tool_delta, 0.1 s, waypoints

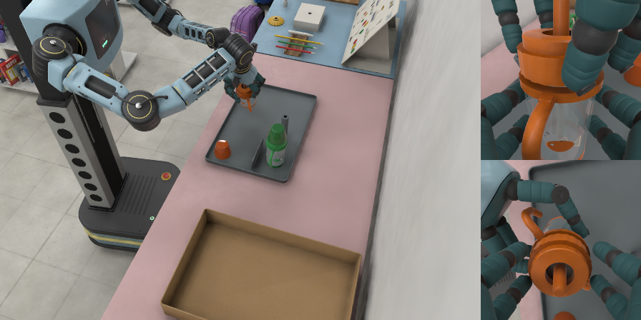R 7 884 1037, 9 91 40, 90 10 -43, 58, tips 19 -37 131, 19 37 131, -19 37 131, -19 -37 131. L 10 939 1064, 43 45 -78, -90 25 -35, 51, tips 19 33 131, 19 -34 131, -19 -33 131, -19 32 131. Base. Camera 1060, -1 77 64, 100 1 0

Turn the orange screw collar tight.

R499500502500500502488t500507500i500493500m500493500r500507500 L500500500500500499486t500471492i500547478m500546478r500456479 B500500500
